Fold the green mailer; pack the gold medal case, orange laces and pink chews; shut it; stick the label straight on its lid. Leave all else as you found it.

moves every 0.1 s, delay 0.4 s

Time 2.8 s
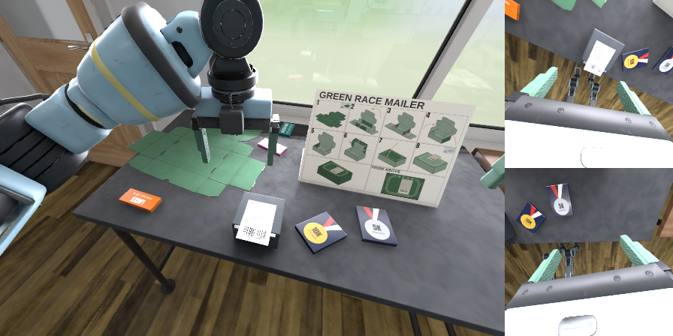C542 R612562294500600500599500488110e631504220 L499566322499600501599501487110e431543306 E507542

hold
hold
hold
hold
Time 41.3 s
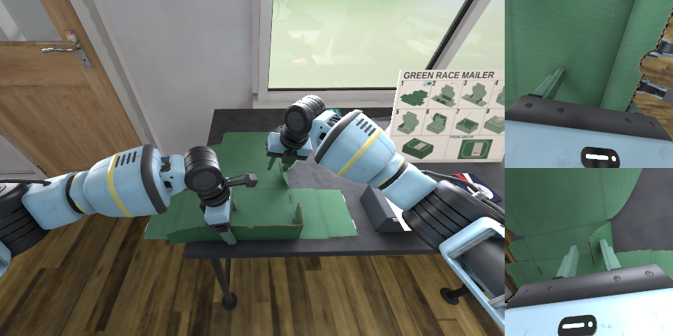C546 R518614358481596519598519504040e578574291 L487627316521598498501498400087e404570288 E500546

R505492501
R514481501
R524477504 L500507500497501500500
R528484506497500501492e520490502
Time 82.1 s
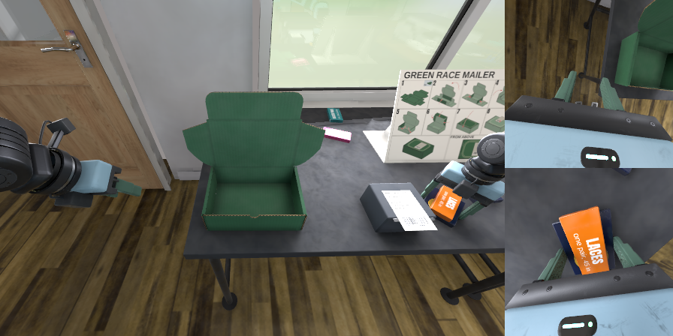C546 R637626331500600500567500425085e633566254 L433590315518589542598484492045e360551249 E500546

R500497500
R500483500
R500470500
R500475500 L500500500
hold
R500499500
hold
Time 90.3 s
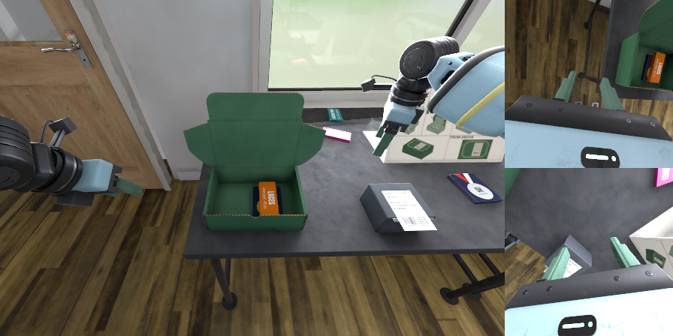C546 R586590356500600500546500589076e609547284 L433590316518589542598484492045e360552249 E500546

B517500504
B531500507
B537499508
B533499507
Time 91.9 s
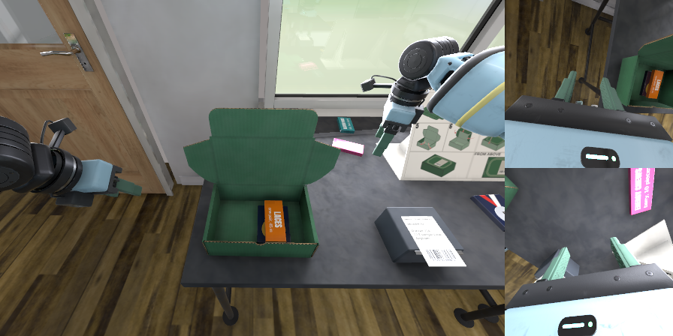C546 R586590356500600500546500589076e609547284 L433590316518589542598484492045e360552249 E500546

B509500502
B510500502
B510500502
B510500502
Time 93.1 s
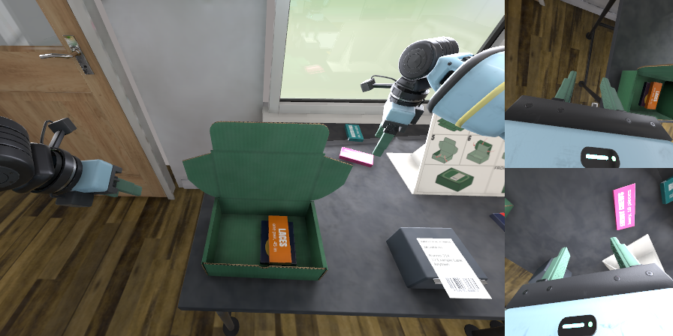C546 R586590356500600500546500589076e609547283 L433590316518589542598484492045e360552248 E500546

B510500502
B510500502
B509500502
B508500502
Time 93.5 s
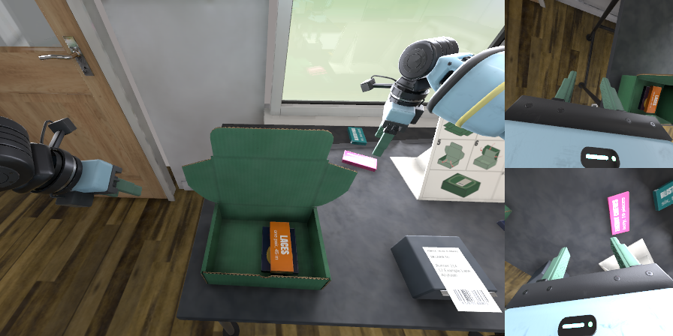C546 R586590356500600500546500589076e609547284 L433590316518589542598484492045e360552249 E500546

B507500501
B506500501
B506500501
B505500501
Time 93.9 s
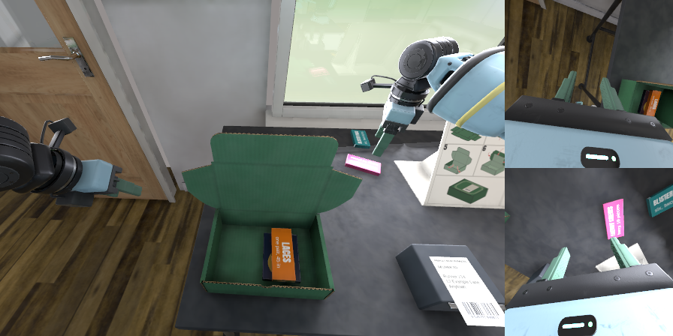C546 R585590356500600500546500589076e609547283 L433590316518589542598484492045e360552249 E500546

B504500501
B503500501
B503500501
hold
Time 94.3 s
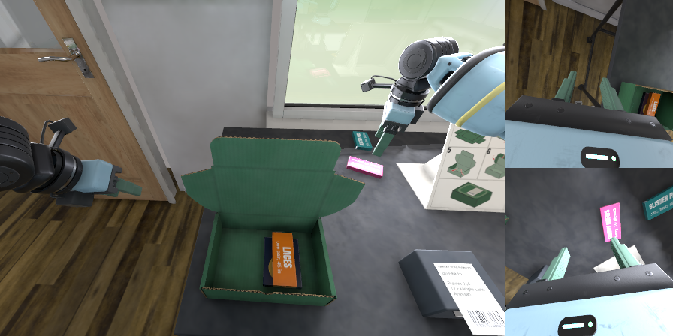C546 R585590356500600500546500589076e609547284 L433590316518589542598484492045e360552249 E500546

hold
hold
hold
hold
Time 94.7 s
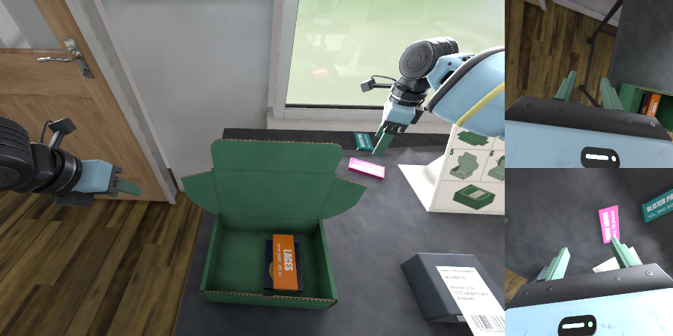C546 R585590356500600500546500589076e609547284 L433590316518589542598484492045e360552249 E500546

hold
hold
hold
hold
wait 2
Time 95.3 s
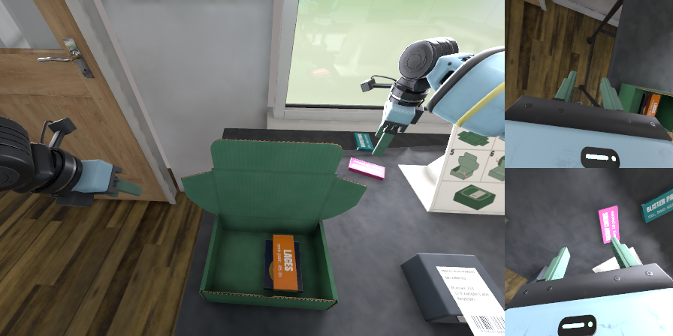C546 R585590356500600500546500589076e609547284 L433590316518589542598484492045e360552249 E500546

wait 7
R507516507501500499500
R515532515502499499500
R518540518503499499500
R518539518503500498500
R518539518503500498500
R517536517503499498500
R511523510
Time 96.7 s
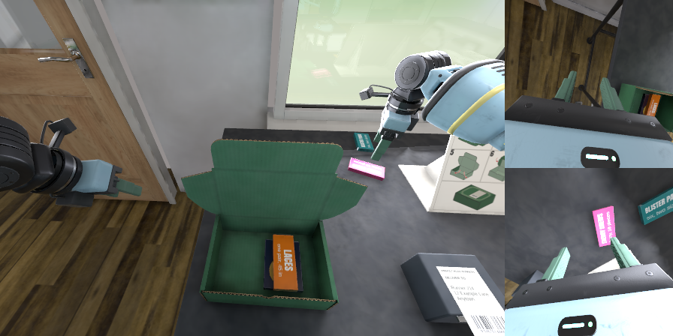C546 R589596359501600501546499589076e608550284 L433590316518589542598484492045e360552249 E500546

hold
R500500501
hold
hold
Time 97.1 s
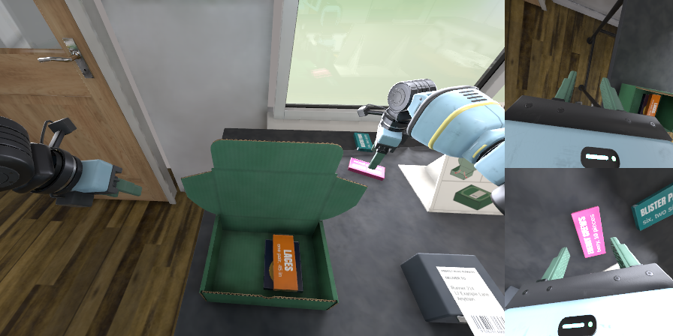C546 R597614367503600505545494589076e602556287 L433590316518589542598484492045e360552249 E500546

R500510502
R500521503
R499527502
R500525501
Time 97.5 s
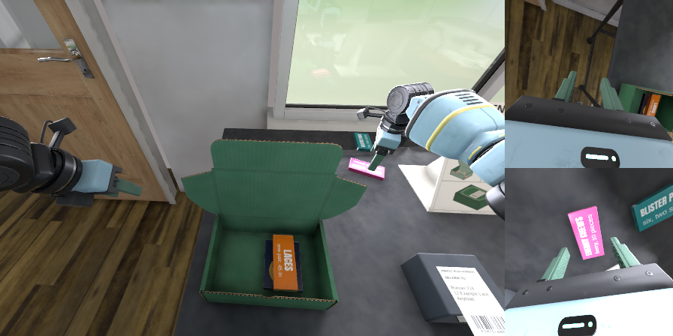C546 R597615368503600506545493589076e601557288 L433590316518589542598484492045e360552249 E500546

R500516500
hold
hold
R500499500501500500460
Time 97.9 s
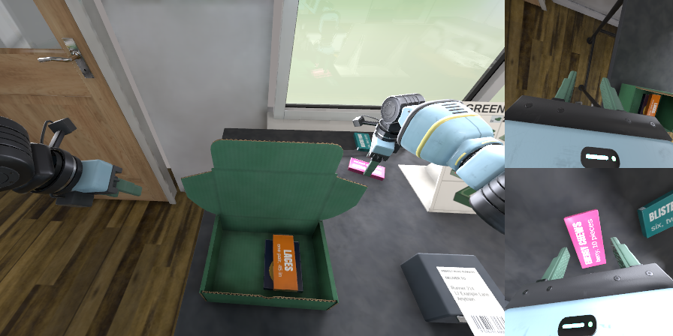C546 R597623369503600506545493589076e598560288 L433590316518589542598484492045e360552249 E500546

R500500500500500500460
R501500500500500500460
R500500501500500500460
R500500500500500500490
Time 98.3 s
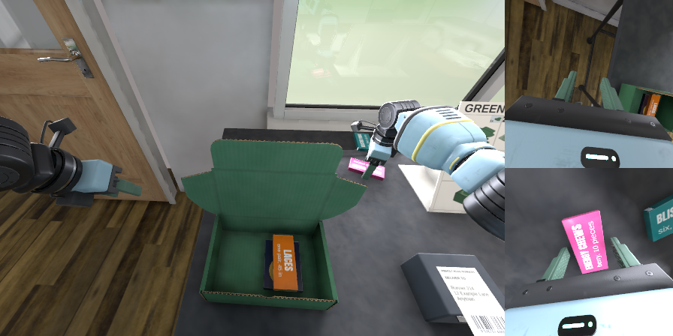C546 R597626368503600506545493589076e597562289 L433590316518589542598484492045e360552249 E500546

R500500500500500500490
R500500500500500500490
hold
R499496499
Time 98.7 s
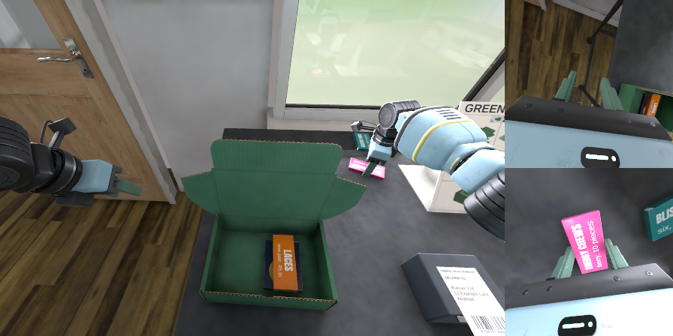C546 R597626369503600506545493589055e597562289 L433590316518589542598484492045e360552249 E500546

R497480495e516490494
R496466491e524484491
R497473492
hold
hold
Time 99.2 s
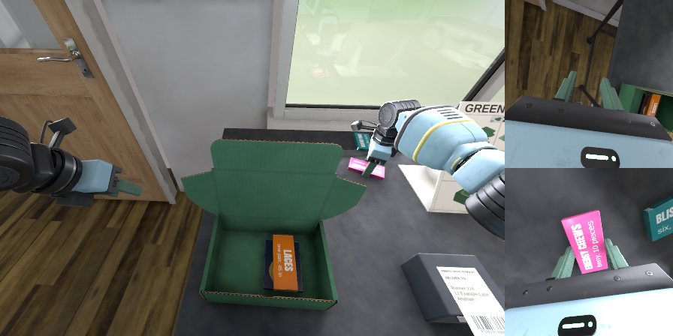C546 R597625368503600506545493589055e597562288 L433590316518589542598484492045e360552249 E500546

hold
R493482493
R486465485
R484457482
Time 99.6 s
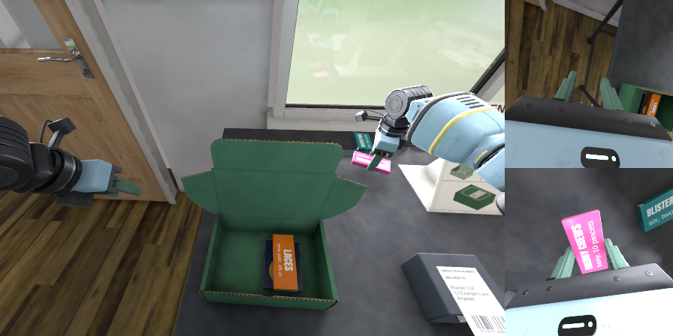C546 R596616366503600506545493589055e604557286 L433590316518589542598484492045e360552249 E500546

R483459482
R483459483
R484463483e508484495
R490476489
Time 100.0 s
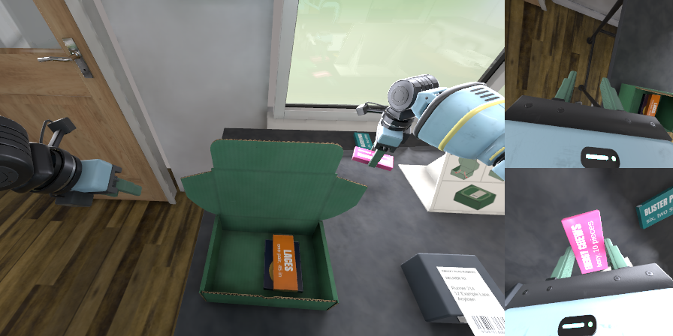C546 R592607362504600507544493589055e608555284 L433590316518589542598484492045e360552249 E500546

R496490496
hold
hold
B499500500
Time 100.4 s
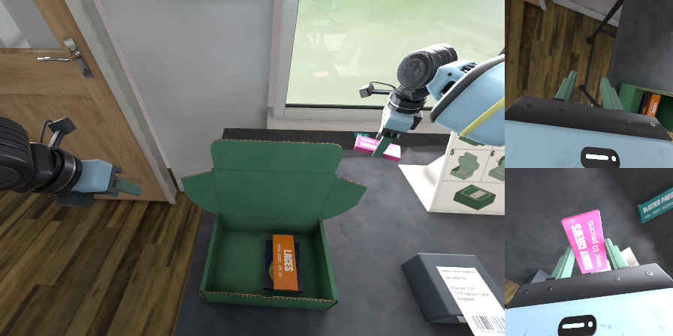C546 R585591354504600507544492589055e613549281 L433590316518589542598484492045e360552249 E500546

B492500498
B478499495
B463498491
B451497488
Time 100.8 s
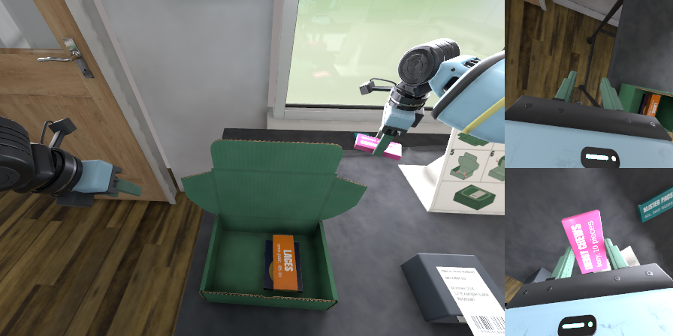C546 R585590354503600506544493589055e613548281 L433591316518589542598484492045e360552249 E500546

B443497486
B441497486
B443497487
B451498488
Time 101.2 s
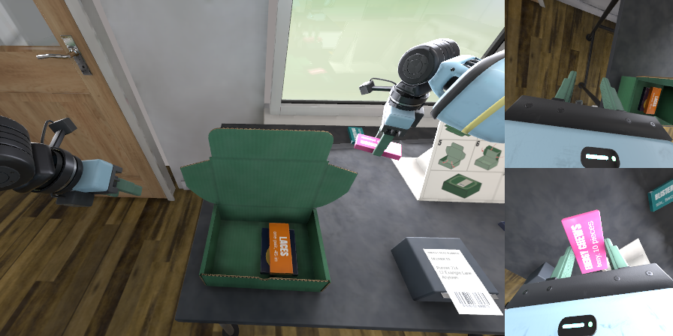C546 R585590354504600505544494589055e612548284 L433591316518589541598484492045e360552250 E500546

B463498491
R500502502500500500500 B478499494
hold
R500502503
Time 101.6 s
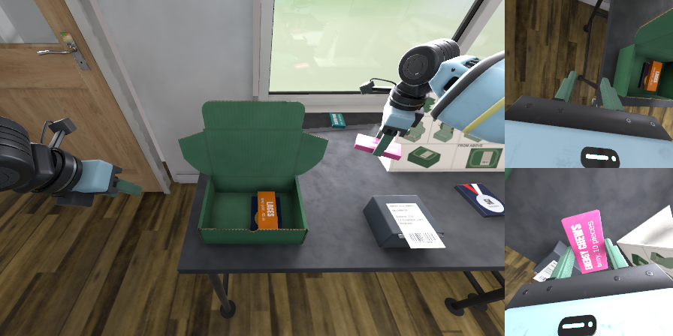C546 R585590354503600506544493589055e612548285 L433590316518589542598484492045e360552252 E500546

hold
hold
hold
hold
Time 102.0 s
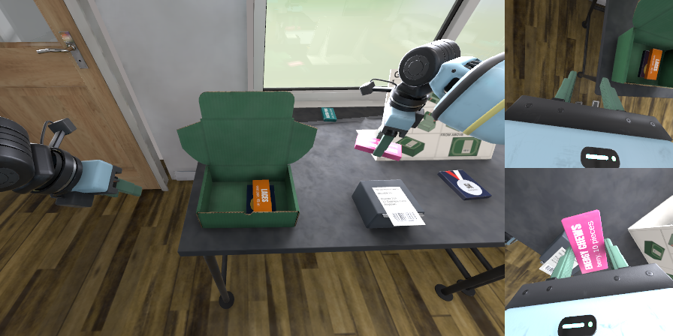C546 R585590354503600507544493589055e613548281 L433590316518589542598484492045e360552249 E500546

hold
R479502488500509501500
R458504474499519501500
R448505468499522501500
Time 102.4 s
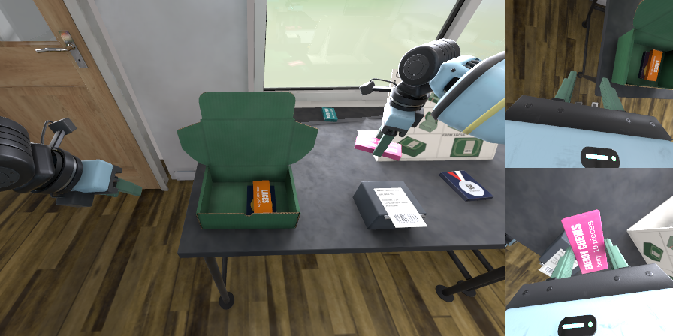C546 R585590354503600506544493589055e613548281 L433590316518589542598484492045e360552249 E500546

R449505469499522501500
R448506469499522501500e489507507
R447506471499522502500e485504510
R446505475499520502500
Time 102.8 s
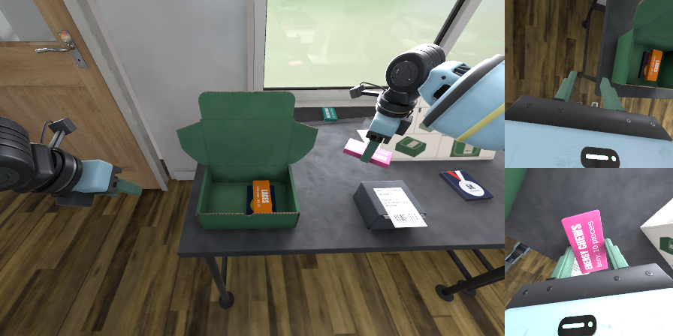C546 R573591347504600505559494580055e613550281 L433590316518589542598484492045e360552249 E500546

R444505479499519502500
R442505486499518501500
R440505492499517501500
R440505497499516501500e454502518
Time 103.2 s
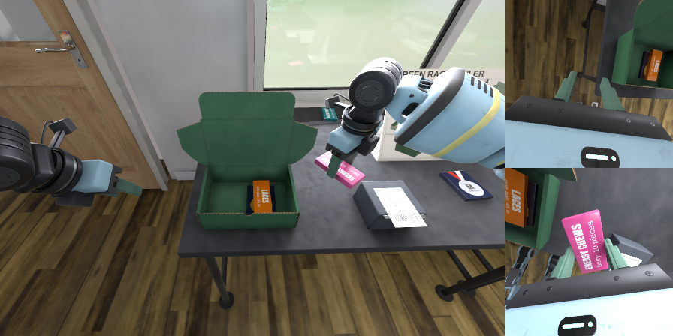C546 R551594334503600503582496557055e609553283 L433591316518589542598484492045e360552249 E500546

R440505500500515501500e451500516
R441504504500514501500e447500513
R440504505500513501500e445500509
R441505507500512501500e446499504
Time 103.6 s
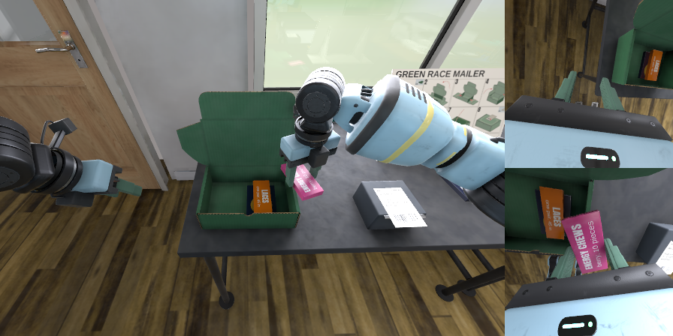C546 R526596329502600501594498534055e594556291 L433590316518589542598484492045e360552249 E500546

R443508507500512501500e444499501
R455518507501510501500
R470529507501507501500
R486538505
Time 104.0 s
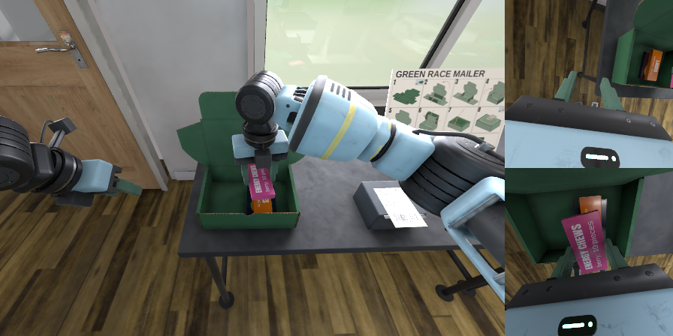C546 R501598331501600500599499514055e571556297 L433590316518589542598484492045e360552249 E500546

R496539502
R501536501
R501532500
R501526500
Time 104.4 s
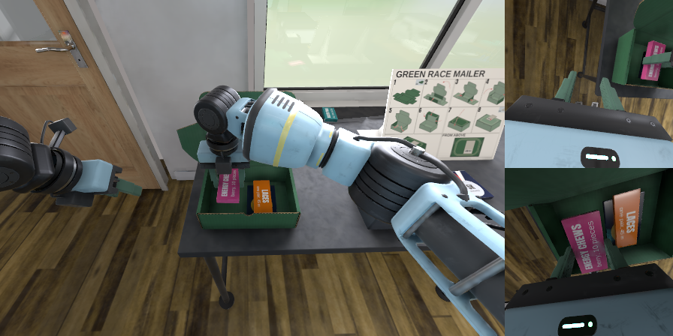C546 R484607334500600500600500501055e551558296 L433590316518589542598484492045e361552249 E500546

R500521500
R501511500
R501504500
hold
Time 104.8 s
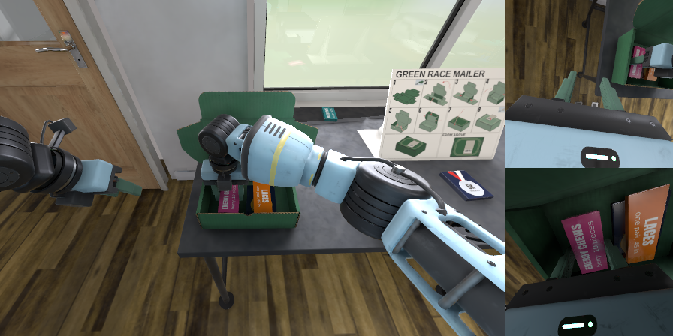C546 R483622334500600500600500501055e549566294 L433590316518589542598484492045e360552249 E500546

hold
R500502501500501500515 L502497506502507499500
R499499502e499495501 L503494511505514499500
R499481502 L504493512506517498500
R499459501 L505493511506517498500
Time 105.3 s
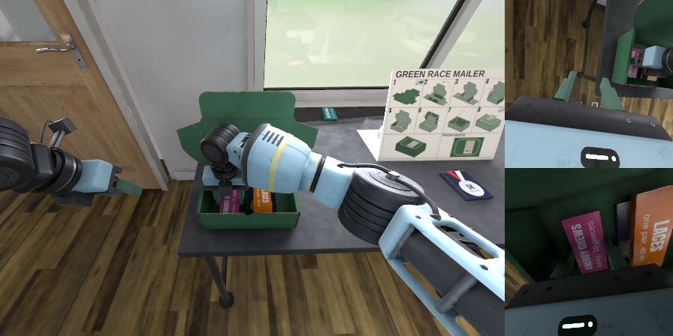C546 R483625334500600500600500501054e549568294 L433590316518589542598484492045e360552249 E500546

R500449500 L506493511506517498500
R504450500501498501500 L506493511506517498500
R515455502504492504500 L506493511505517498500
R528462504508485507495e547485506 L506493510505517498500
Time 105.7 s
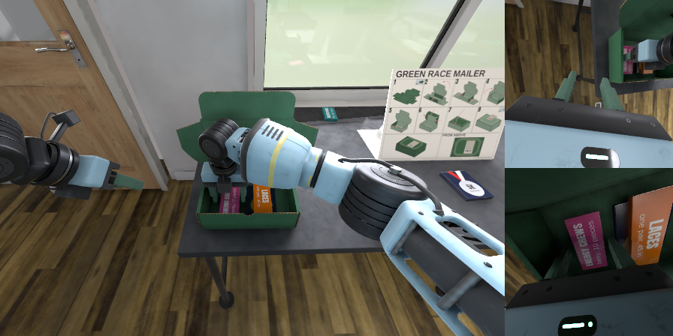C546 R483620334500600500600500500069e549566294 L434588320528586543595483472045e360552248 E500546

R539472505511480509500 L507493510506517498500
R543480504512477510492 L506493510506517498503
R545485504512475510500 L505493510506517498500
R544485505513475510497 L506493510506516498500
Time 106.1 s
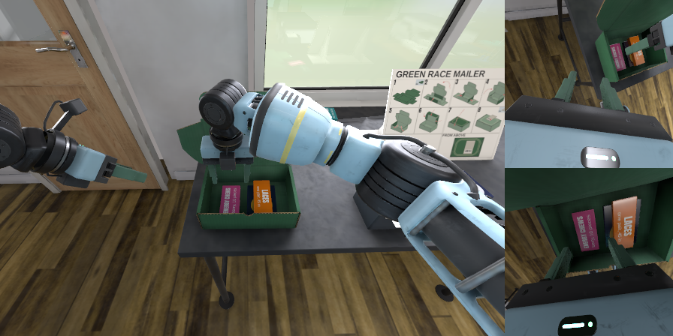C546 R486602334497600503600502506069e555557297 L436585324540582541585484451045e360552248 E500546

R545485505513476511500 L506493510506516498500
R545485504512476511500 L506493510506517499500
R545485503512475511500 L505493510506517499500
R545485503513475511495e549504468 L505494511505517498500e509502515
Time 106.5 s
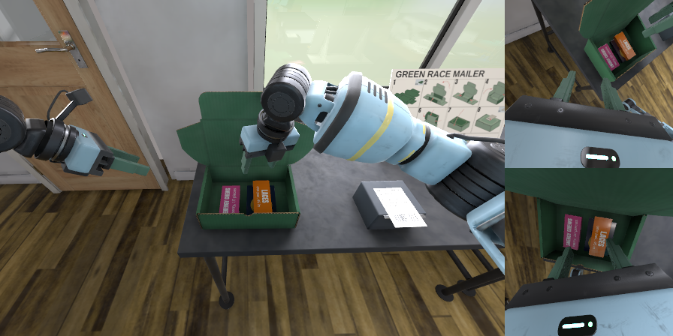C546 R505591336477596518589513543058e582557295 L439582329553577536568487427048e361553250 E500546

R545485504513475510500 L506494513505517498500
R546485504513475510497 L507494516506517498500
R545486506513476511500 L507496522505515498500
R541487512513477510500 L507499528504512499500
